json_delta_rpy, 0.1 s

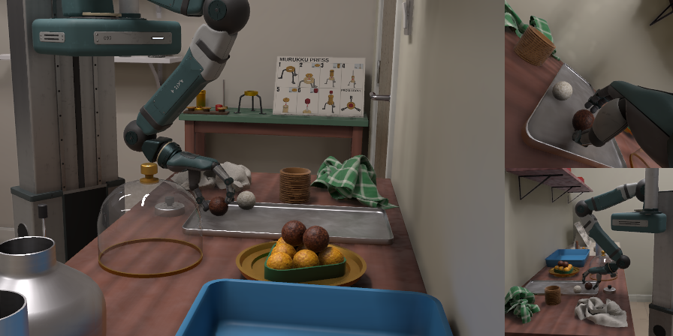R 332 133 38, 39 17 -91, 83 36 42, 50, tips 15 14 124, 21 80 126, 3 80 126. Camera 1352 -769 419, -69 69 -22, 70 71 1

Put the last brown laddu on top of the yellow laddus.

{"arm": {"grip": 0.42, "thumb": {"thumb_x": -0.1, "thumb_y": 3.1, "thumb_z": 0.0}, "index": {"index_x": 0.0, "index_y": -2.5, "index_z": 0.0}, "middle": {"middle_x": 0.5, "middle_y": -3.0, "middle_z": 0.0}}}
